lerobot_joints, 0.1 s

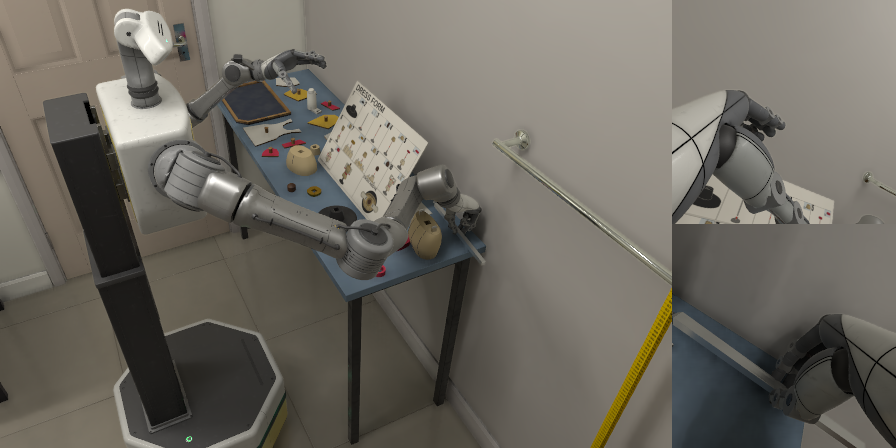R joints 54 46 -61 83 40 -59 58, 784 -264 835, -2 0 -100, 100 -5 -2, 6, tips 17 40 133, 25 63 135, 7 62 134, -11 47 60. L joints 7 42 11 126 -103 34 -134, 532 205 1164, 36 -92 -16, -86 -26 -43, 104, tips 9 10 133, 25 -112 135, 6 -113 135, -11 -113 131. Torso joints 711. Base. Camera -63 -1262 1916, 32 70 -64, 90 -43 -1
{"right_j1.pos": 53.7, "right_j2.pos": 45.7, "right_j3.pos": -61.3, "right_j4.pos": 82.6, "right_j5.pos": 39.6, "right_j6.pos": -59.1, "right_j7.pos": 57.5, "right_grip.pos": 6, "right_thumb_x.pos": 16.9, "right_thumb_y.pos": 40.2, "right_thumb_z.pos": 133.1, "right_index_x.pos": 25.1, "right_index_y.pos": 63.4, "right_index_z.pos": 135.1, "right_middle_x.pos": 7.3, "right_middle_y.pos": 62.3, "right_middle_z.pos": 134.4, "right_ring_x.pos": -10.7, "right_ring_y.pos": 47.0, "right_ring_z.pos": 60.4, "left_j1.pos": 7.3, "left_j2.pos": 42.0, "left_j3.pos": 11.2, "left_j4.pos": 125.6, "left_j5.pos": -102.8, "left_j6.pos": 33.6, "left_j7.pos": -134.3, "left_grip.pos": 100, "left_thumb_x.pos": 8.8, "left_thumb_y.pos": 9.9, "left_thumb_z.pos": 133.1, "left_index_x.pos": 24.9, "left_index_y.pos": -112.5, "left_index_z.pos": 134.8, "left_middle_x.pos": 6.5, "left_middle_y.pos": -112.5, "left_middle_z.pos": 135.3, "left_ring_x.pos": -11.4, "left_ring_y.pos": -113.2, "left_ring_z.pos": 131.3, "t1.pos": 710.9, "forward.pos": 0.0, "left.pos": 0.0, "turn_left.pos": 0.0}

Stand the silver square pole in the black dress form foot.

{"right_j1.pos": 55.2, "right_j2.pos": 47.3, "right_j3.pos": -60.0, "right_j4.pos": 85.2, "right_j5.pos": 41.8, "right_j6.pos": -61.9, "right_j7.pos": 57.0, "right_grip.pos": 0, "right_thumb_x.pos": 18.9, "right_thumb_y.pos": 61.4, "right_thumb_z.pos": 124.2, "right_index_x.pos": 23.6, "right_index_y.pos": 54.0, "right_index_z.pos": 131.6, "right_middle_x.pos": 5.8, "right_middle_y.pos": 49.8, "right_middle_z.pos": 127.9, "right_ring_x.pos": -10.7, "right_ring_y.pos": 47.0, "right_ring_z.pos": 60.3, "left_j1.pos": 7.2, "left_j2.pos": 41.9, "left_j3.pos": 11.2, "left_j4.pos": 125.6, "left_j5.pos": -102.8, "left_j6.pos": 33.5, "left_j7.pos": -134.3, "left_grip.pos": 100, "left_thumb_x.pos": 8.8, "left_thumb_y.pos": 9.9, "left_thumb_z.pos": 133.1, "left_index_x.pos": 24.9, "left_index_y.pos": -112.5, "left_index_z.pos": 134.8, "left_middle_x.pos": 6.5, "left_middle_y.pos": -112.5, "left_middle_z.pos": 135.3, "left_ring_x.pos": -11.4, "left_ring_y.pos": -113.2, "left_ring_z.pos": 131.3, "t1.pos": 711.0, "forward.pos": 0.0, "left.pos": 0.0, "turn_left.pos": 0.0}
